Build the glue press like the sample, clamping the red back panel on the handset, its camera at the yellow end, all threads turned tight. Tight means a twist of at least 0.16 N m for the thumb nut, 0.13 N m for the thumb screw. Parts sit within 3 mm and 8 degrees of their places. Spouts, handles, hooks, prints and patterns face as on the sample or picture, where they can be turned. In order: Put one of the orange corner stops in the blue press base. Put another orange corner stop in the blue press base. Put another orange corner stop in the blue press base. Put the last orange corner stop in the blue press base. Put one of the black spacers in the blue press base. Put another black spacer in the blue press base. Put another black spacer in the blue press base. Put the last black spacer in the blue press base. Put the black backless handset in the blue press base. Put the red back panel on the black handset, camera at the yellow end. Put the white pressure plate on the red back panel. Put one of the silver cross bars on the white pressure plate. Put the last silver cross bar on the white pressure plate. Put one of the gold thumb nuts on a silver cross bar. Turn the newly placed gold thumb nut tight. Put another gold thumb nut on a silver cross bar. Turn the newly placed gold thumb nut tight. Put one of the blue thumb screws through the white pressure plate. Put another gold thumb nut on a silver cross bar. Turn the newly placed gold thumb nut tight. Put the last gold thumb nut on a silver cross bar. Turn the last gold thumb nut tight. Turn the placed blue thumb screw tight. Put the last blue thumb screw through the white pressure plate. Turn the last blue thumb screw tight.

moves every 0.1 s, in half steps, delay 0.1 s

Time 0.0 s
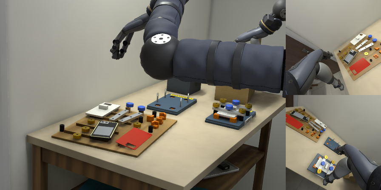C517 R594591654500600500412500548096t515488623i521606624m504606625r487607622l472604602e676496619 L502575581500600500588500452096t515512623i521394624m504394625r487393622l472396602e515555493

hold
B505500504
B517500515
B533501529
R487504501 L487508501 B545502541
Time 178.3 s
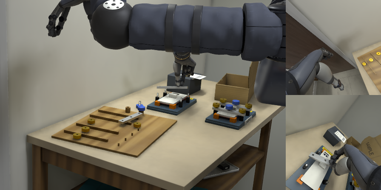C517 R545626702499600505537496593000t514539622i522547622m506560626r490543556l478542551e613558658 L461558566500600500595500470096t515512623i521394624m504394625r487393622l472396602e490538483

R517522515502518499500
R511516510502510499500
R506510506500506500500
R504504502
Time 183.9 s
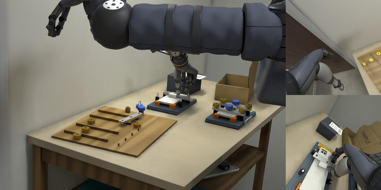C517 R546633700501600502553497585027t515526624i523567626m506567625r490540566l478539560e608564656 L461558566500600500595500470096t515512623i521394624m504394625r487393622l472396602e490538483

R499516498
R499514498
R500510500
hold
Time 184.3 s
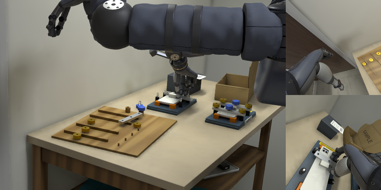C517 R546636700501600502553497585027t515526624i523567626m506567625r490540566l478539560e607565655 L461558566500600500595500470096t515512623i521394624m504394625r487393622l472396602e490538483

R502502499
R500502500499500498500
R500502500
hold
Rt500505500i500495500m500497501
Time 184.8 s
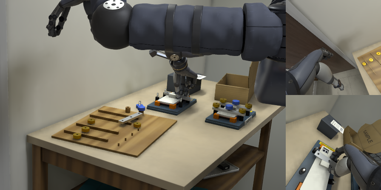C517 R546636700502600502553498585027t515526624i523567626m506567625r490540566l478539560e607565655 L461558566500600500595500470096t515512623i521394624m504394625r487393622l472396602e490538483

Rt500506500i500494500m500496500
Ri500494500m500495500
Rt500505500i500498500m500494500
Rt500505500i500499499
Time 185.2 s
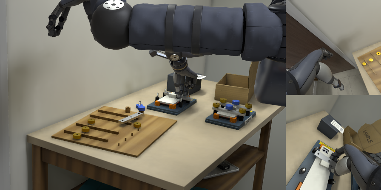C517 R546636700502600502553498585018t515530625i524563626m506563625r490540566l478539560e607565655 L461558566500600500595500470096t515512623i521394624m504394625r487393622l472396602e490538483

Rt500505499i500495499m500498499
Rt501514495i499490497m500495496r500500498l501500498
Rt502523491i498486496m500490495r500500497
Rt502525490i497485495m499489495r500500497l501500497
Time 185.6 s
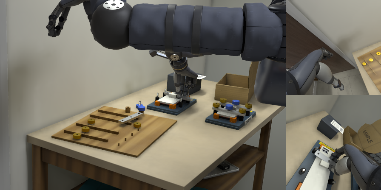C517 R546636700502600502553498585015t515532624i524562626m506562625r490540565l479539559e607565655 L461558566500600500595500470096t515512623i521394624m504394625r487393622l472396602e490538483

Rt502525490m499489495r500500497
Rr500500497l500500497
Rt503524491i498485495r500500497
Rt503517494i499488496m500492497r500500497l500500498
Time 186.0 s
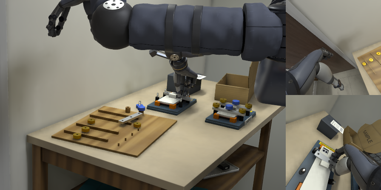C517 R546635700502600502553497585005t514538623i522556624m506560624r490540561l479539556e607565655 L461558566500600500595500470096t515512623i521394624m504394625r487393622l472396602e490538483

Rt503518493r500500497l500501498
hold
R499506498t503519492i498491496m499490496r500501498l500501498
R499502498
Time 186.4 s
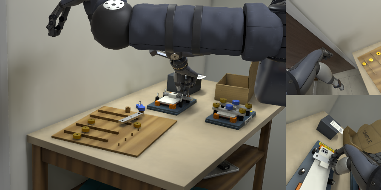C517 R547635700502600502553497584005t515538623i523555624m506560624r490540558l479540553e607565655 L461558566500600500595500470096t515512623i521394624m504394625r487393622l472396602e490538483

R499500498
R499498498r499501499l500501499
R499496498
hold
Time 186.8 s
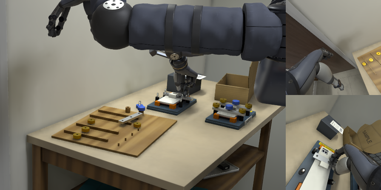C517 R547635700502600502553497585005t514538623i522555624m506560624r490541557l478541552e607565655 L461559567500600500595500470096t515512623i521394624m504394625r487393622l472396602e490538483

R500496500r500502499
hold
hold
hold
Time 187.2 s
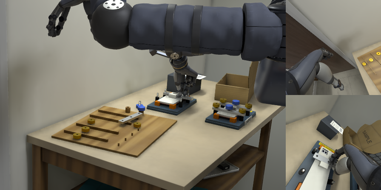C517 R546634700502600502553497585005t514538623i522555624m506560625r490543556l478542551e607565655 L461558567500600500595500470096t515512623i521394624m504394625r487393622l472396602e490538483

R500498500
R501496502
R501494502
R501492502
R501490502
R500488500503500501500
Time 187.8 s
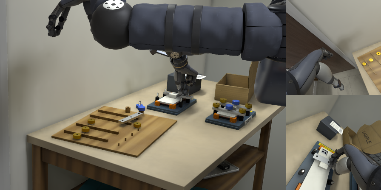C517 R547633701502600502553498585004t514538623i522555624m506560625r490543556l478542551e607564656 L461558566500600500595500470096t515512623i521394624m504394625r487393622l472396602e490538483

R502488499
R502488499
R500486500
R498486504502498499500
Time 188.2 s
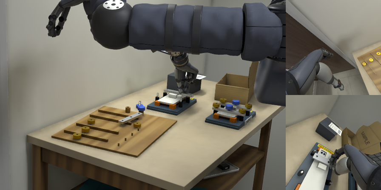C517 R547630701501600503553497585004t514538623i522555624m506560625r490543556l478542551e608563656 L461558566500600500595500470096t515512623i521394624m504394625r487393622l472396602e490538483

R498488508
R499492513
R497496517
R494498516
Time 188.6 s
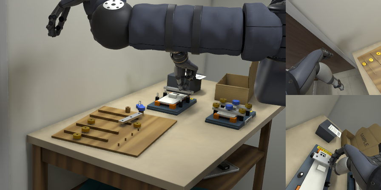C517 R546628703502600504552496585004t514538623i522555624m506560625r490543556l478542551e607563656 L461558566500600500595500470096t515512623i521394624m504394625r487393622l472396602e490538483

R494500513
R497500509
R499500506
R499500503
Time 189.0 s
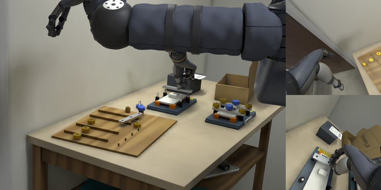C517 R545628706502600504552496585004t514538623i522555624m506560625r490543556l478542551e606563656 L461559566500600500595500470096t515512623i521394624m504394625r487393622l472396602e490538483

hold
hold
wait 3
R500500500503504498500
R498502501503506498500
